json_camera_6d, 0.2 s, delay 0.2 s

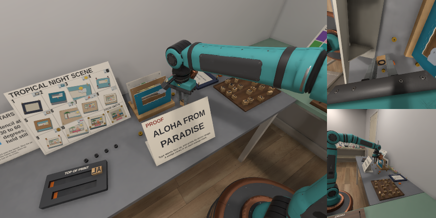R 89 -36 715, 13 71 69, -77 -37 53, 24. Base. Camera 632, -6 -68 -73
{"arm": {"position": [0.089, -0.036, 0.715], "rotation": [-0.627, 0.598, -0.500, -0.768, -0.366, 0.525], "gripper": 0.024}, "base": [0.000, 0.000, 0.000]}

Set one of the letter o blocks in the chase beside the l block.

{"arm": {"position": [-0.028, 0.017, 0.676], "rotation": [-0.755, 0.508, -0.415, -0.643, -0.444, 0.625], "gripper": 0.000}, "base": [0.000, 0.000, 0.000]}
